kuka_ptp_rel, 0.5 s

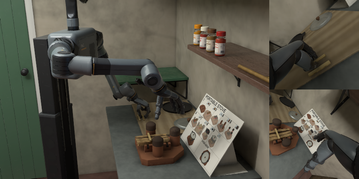R joints 59 76 -60 91 110 -52 -35, 630 -293 315, 0 0 -100, 58 81 0, 96, tips 17 -13 122, 29 106 123, 6 107 125, -18 107 121. L joints -21 59 -44 113 -22 -52 99, 347 314 29, 1 1 -100, -91 -41 -1, 13, tips 16 -31 124, 25 -61 125, 6 -60 125, -13 -40 67. Torso joints 816. Base. Camera 888 -1569 845, -29 91 -31, 96 29 -3

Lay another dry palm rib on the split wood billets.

L: PTP_REL {A1 0.21, A2 0.10, A3 -0.02, A4 0.06, A5 0.50, A6 -0.08, A7 -0.30}
L: GRIP(0.0)
L: SET_thumb({thumb_x 0.4, thumb_y -6.9, thumb_z -2.5})
L: SET_index({index_x 0.4, index_y 4.5, index_z -1.9})
L: SET_middle({middle_x 0.0, middle_y 3.0, middle_z -1.9})
L: SET_ring({ring_x 0.2, ring_y -0.1, ring_z -1.3})
